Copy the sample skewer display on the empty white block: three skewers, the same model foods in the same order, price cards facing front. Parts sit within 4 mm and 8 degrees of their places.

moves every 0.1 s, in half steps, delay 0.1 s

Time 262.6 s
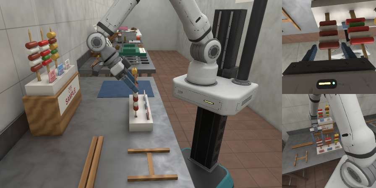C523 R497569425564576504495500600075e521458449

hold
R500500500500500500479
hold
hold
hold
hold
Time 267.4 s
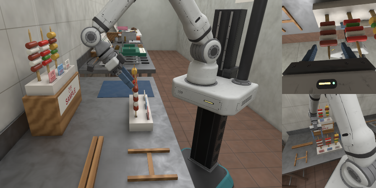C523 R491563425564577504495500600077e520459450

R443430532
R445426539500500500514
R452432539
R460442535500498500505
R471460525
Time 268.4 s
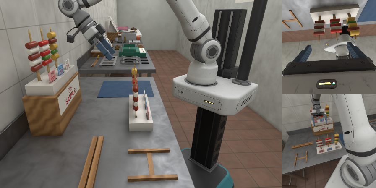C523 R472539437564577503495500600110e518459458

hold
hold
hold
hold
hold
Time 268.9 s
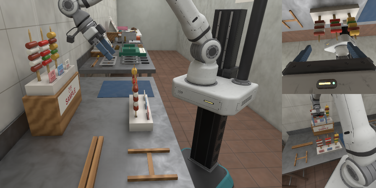C523 R472539437564577503495500600110e518459458

hold
hold
hold
hold
hold
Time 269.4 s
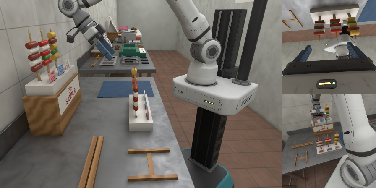C523 R472539437564577503495500600110e518459458

done
